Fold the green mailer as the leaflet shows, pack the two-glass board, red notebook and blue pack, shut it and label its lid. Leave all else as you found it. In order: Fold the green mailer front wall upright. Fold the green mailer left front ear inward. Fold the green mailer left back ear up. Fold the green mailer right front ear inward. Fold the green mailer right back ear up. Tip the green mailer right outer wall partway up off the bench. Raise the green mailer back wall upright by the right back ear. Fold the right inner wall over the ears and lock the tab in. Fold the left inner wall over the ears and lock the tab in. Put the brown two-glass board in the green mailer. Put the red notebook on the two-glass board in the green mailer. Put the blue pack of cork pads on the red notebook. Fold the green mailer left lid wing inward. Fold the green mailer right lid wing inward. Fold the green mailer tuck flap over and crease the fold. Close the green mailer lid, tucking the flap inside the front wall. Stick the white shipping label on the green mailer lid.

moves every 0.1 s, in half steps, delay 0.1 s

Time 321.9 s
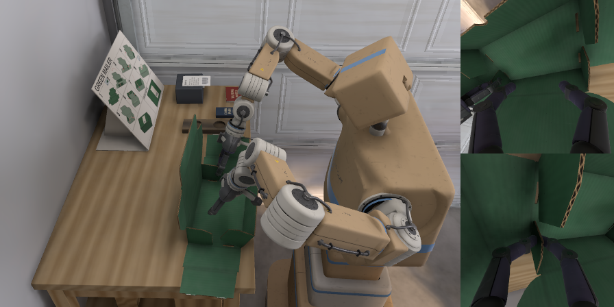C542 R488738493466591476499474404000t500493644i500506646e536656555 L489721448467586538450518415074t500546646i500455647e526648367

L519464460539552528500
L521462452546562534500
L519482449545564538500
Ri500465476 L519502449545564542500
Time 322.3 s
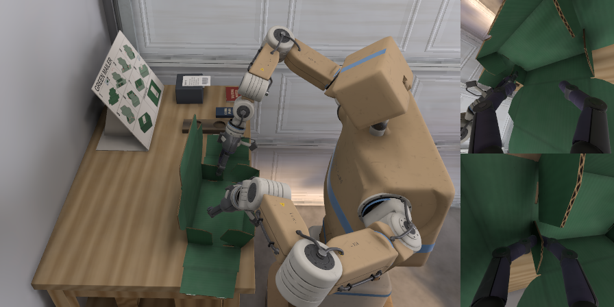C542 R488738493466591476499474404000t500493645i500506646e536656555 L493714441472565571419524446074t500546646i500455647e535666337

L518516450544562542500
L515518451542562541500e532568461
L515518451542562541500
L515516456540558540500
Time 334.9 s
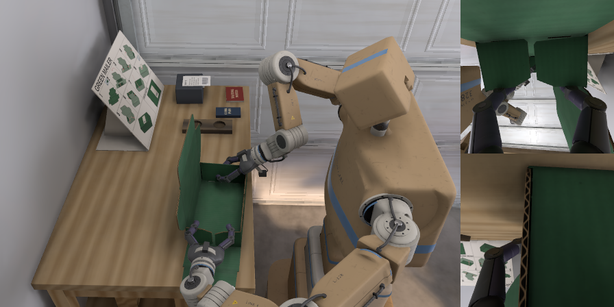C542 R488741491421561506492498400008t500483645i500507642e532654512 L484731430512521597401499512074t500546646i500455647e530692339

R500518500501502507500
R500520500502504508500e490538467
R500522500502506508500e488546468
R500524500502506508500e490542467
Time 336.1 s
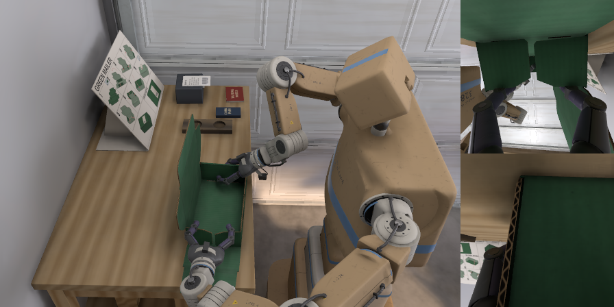C542 R488743491423562512486502401005t500482645i500504641e531657510 L484731430512521597401499512074t500546646i500455647e530692339

hold
R498514504t500505498i500499499
R498508504t500501500i500500501
R498502504t500498500i500502500 Li500500501
R500498504t500496500i500504500
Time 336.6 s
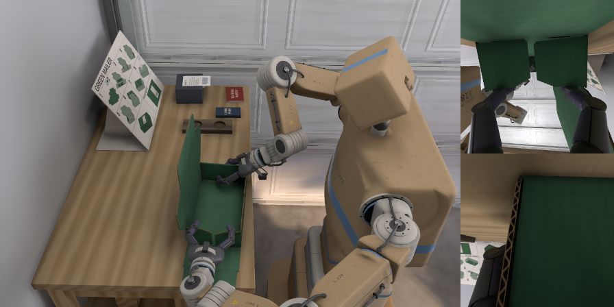C542 R488743491423562512486502401007t500481645i500504641e531657510 L484731430512521597401499512074t500545646i500455646e530692339

Rt500490500i500516502
Rt500485500i500526504
Rt500491501i500528504 Li500501500
Rt500497501i500524503
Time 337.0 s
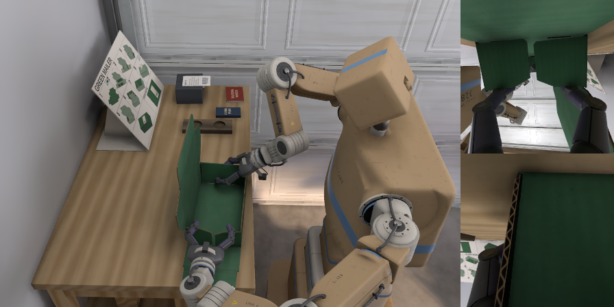C542 R488742491421560511487501401038t500468645i500523644e531657509 L484730430512521597401499512075t500545646i500454647e530692339

Ri500517501 Lt500499499i500502500
hold
Ri500504500
Ri500499501
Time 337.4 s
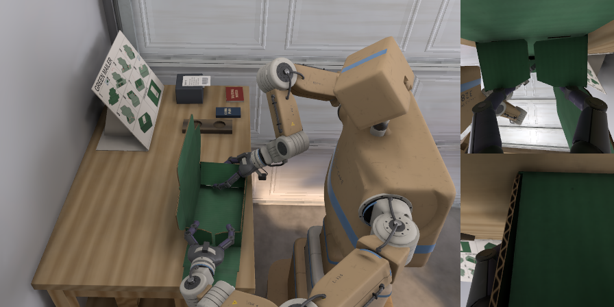C542 R488742491421560511487501401059t500468646i500543646e531657508 L484731430512521597401499512074t500545645i500455647e530692339

Ri500495501
Ri500492501 Lt500500501
Ri500491500
Ri500490500
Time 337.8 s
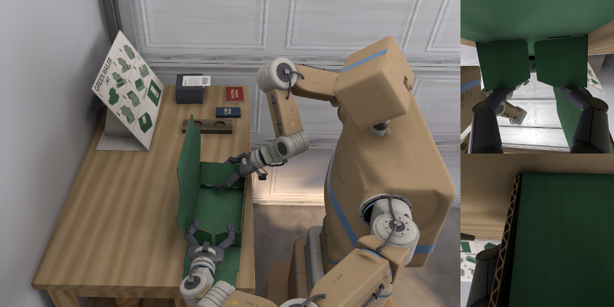C542 R488742491421560511487501401056t500468646i500540647e531657508 L484731430512521597401499512074t500546646i500455647e530692339

Ri500490499
Ri500491499
R502496505500498504500i500492499
R502484505497494505500i500493499e510480499
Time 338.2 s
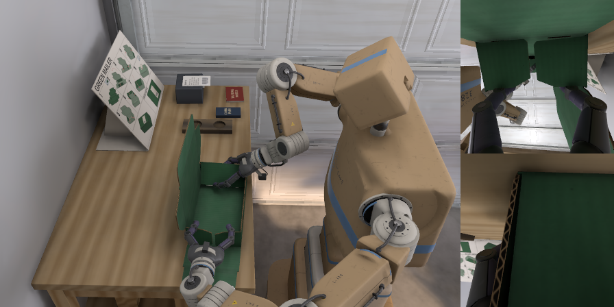C542 R488742491421560511487501401048t500468646i500533647e531657509 L484731430512521597401499512074t500546646i500455647e530692339

R501476510496494498500i500494499e517456518
R505472512496496482500i500495499e519442558
R506474510495500468500e514448592
R506474506496500461500
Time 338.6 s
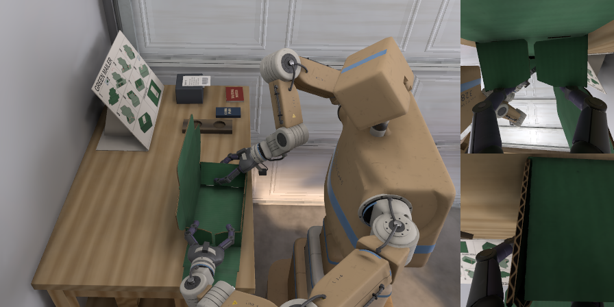C542 R488738492425566507490499401044t500468646i500529646e535647518 L484730430512521597401499512074t500546646i500455647e530692339

R510462503495500454500i500498500
R518438496493498442500
R522414489487496436500i500499500
R522402485483494443500i500502500
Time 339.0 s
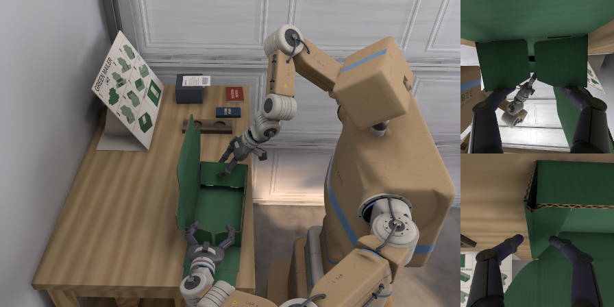C542 R491730492452588504489499401043t500468646i500527646e540640534 L484731430512521597401499512074t500546646i500455647e530692339

R518416487483494459500i500503500
R510454494488498480500i500503500
R504486500495500493500 Lt500499500
hold
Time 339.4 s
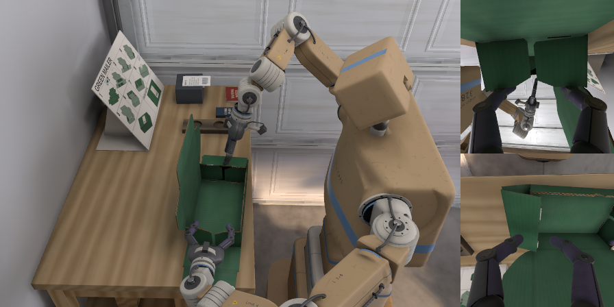C542 R495717489474596494491492401045t500468646i500530646e543638538 L484731430512521597401498512074t500546646i500456647e530692339

hold
R500488538472496492500e513518582
R495480577443492483500e528546658
R494478604429492480500
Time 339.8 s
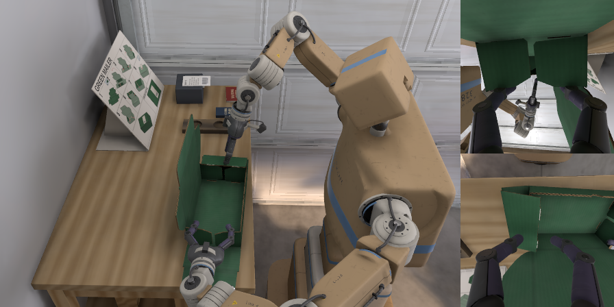C542 R494715493479596482493480402046t500468646i500530646e546641554 L484731430512521597401498512073t500546646i500456647e530692339

R495482602432492479500
R501492603444494486500
R507506606458496493500
R511518610470498497500 Li500500501
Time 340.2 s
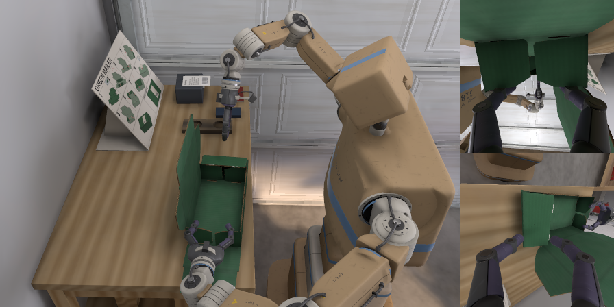C542 R494713513491581442492441420046t500468646i500530646e555657579 L484731431512521597401498512073t500545646i500455647e530692339

R513528607478500499500 Lt500499501
R512544595491500500500
R512556584503500499500
R507540549
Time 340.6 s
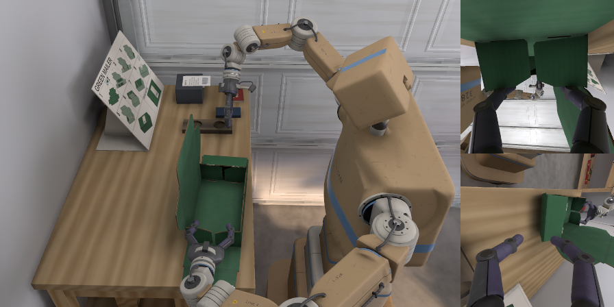C542 R496720535492572432492431428046t500468646i500530646e561664586 L484731431512521597401498512074t500546647i500455647e530692339

R505512516504500500500 Li500501499
R503498499 Lt500498499
hold
R499498490497500501500
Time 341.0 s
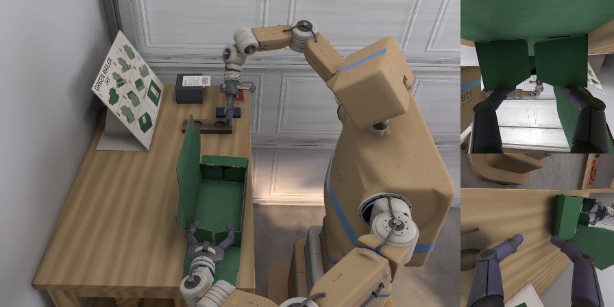C542 R497724539492574433492433426046t500468646i500530646e561664586 L484731431512521597401498512073t500545646i500455647e530692339

R489502462481498501500 Lt500499500
R479508430466498504500
R479512416469498504500 Li500499500
R484514416480500503500
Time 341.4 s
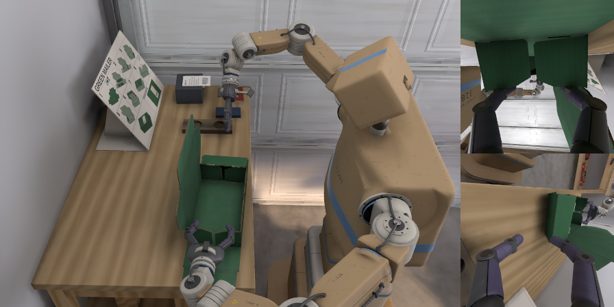C542 R493725529492563423494423437046t500468646i500530646e558671586 L484731431512521597401498512073t500545646i500455646e530692339

R489516415
R493518419
R495516425e472512485
R495512434e473506483 Lt500500501
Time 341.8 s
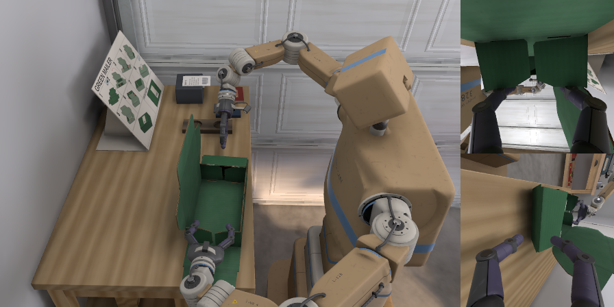C542 R491729513492559420495419441046t500468646i500530646e553676584 L484731431512521597401498512073t500545646i500455646e530692339

R496508444 Lt500500501
R496506448502500501500 Lt500499500
R497494451519500499500 Lt500500499
R499484452539502496500
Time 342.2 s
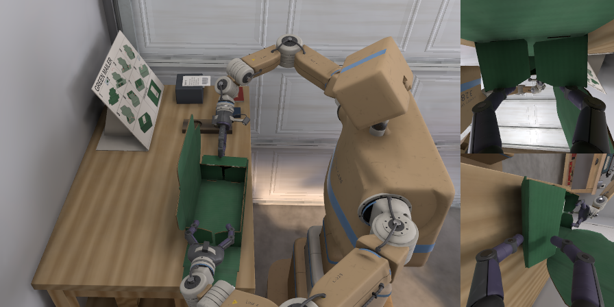C542 R490731501492560421495420440046t500468646i500530646e548675579 L484731431512521597401498512073t500545646i500455646e530692339

R498480453550502500500
R499488456554502504500t500501499
R499494463554504509500 Li500500501
R501496469554504513500t500502499e471428402
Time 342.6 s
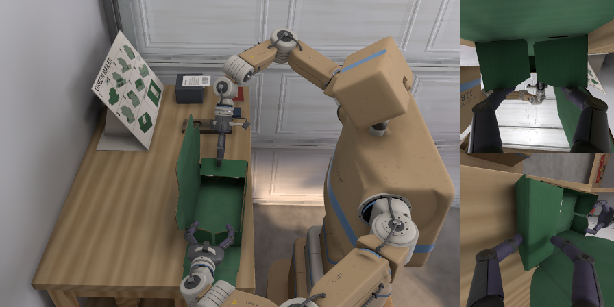C542 R489729493491584446494445417047t500467646i500530646e539660564 L484731431512521597401498512074t500546646i500455646e530692339

R499500472553506515500e475434391 Lt500499501
R498506478553508515500
R498516483557510517500t500503500
R499522488553510519500
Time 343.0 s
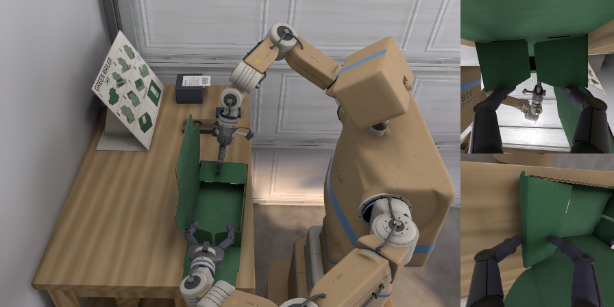C542 R488731489480596482494480402047t500467646i500531646e535649540 L484731431512521597401498512075t500546646i500455647e530692339

R501514494535508514500
Lt500498500
R501502503 Li500501499
hold
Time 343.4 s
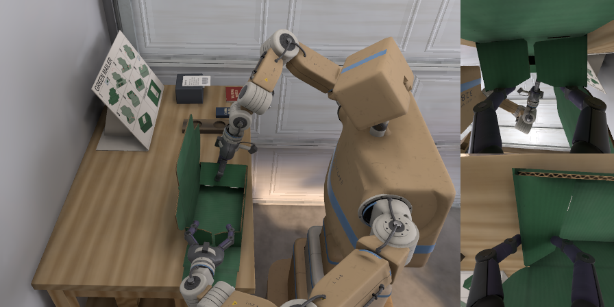C542 R488733488472596503490500400046t500468646i500531646e534647530 L484731430512521597401498512074t500546646i500455647e530692339

R502500501t500502500
Ri500500501
hold
hold
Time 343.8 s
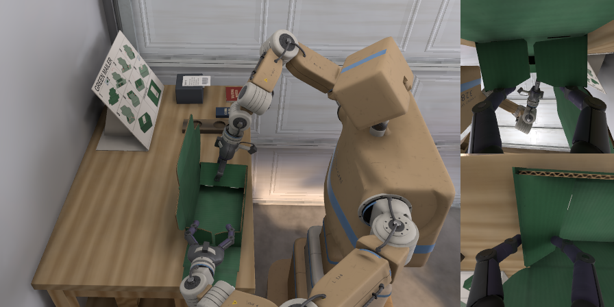C542 R488733488472596503490500400046t500469646i500531647e534647530 L484731430512521597401498512074t500545646i500455646e530692339

R504506502500500509500t500504499i500495499
R503512504502500517500t500512497i500483495
R502516505502500522500t500519495i500473491
R503516504502500522500t500519494i500474491 Lt500499499
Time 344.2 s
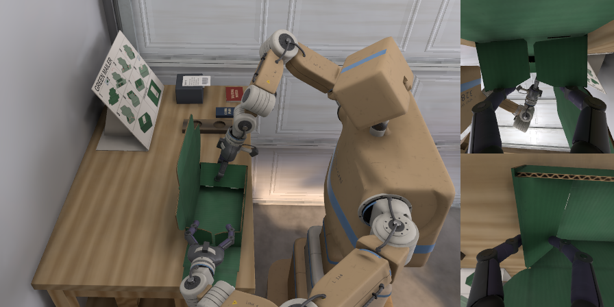C542 R487735489463593504490500401028t500474645i500519644e534648531 L484731430512521597401498512074t500545646i500455646e530692339

R501516503501498523500t500520494i500482494
R501516503501498523500t500520494i500490498 Li500500501
R503516504503500524500t500518495i500492499 Lt500499500
R504514502501500523500t500516495i500492499e495504479
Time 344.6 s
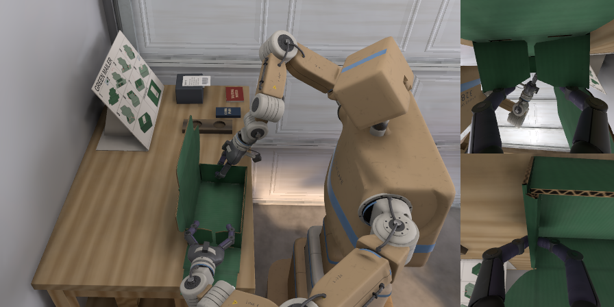C542 R487738491448585506490501401004t500486642i500507641e534649530 L484731431512521597401499512074t500545645i500454647e530692339

R502514501500500521500i500491497 Li500501500
R501510503500500516500t500512495i500489496 Lt500499501
R500510504501500514500
R499508506501500514500 Li500501500
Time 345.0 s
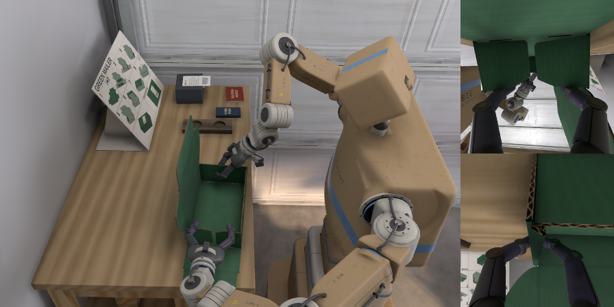C542 R487738491437577506490500400003t500488642i500508642e533648526 L484731430512521597401499512074t500545646i500454647e530692339

R499506506501500512500
R499504506501500507500t500513495i500486495
R498502508501500507500 Li500502500
R500502509501500507500
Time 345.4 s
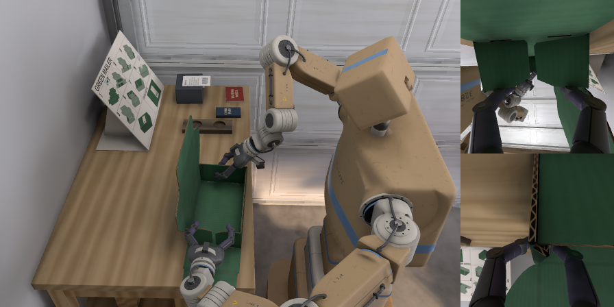C542 R487738492432573506490500400003t500489642i500509643e533649524 L484731430512521597401499512074t500545646i500455647e530692339

R501502507
Ri500483493
hold
hold
R500506504503502506500t500510496i500485494
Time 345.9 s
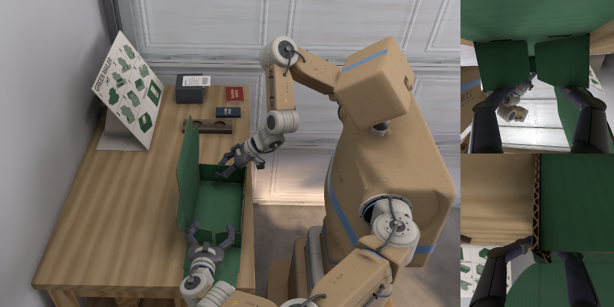C542 R487738492430571506491500400003t500490642i500509643e533649524 L484731430512521597401499512074t500545646i500455647e530692339

R503512504502502513500t500508497i500487495
R503516504503502515500i500488495e498516449
R504518502503502515500t500507497i500489496e499518443
R504516502503502515500i500490496e496526444
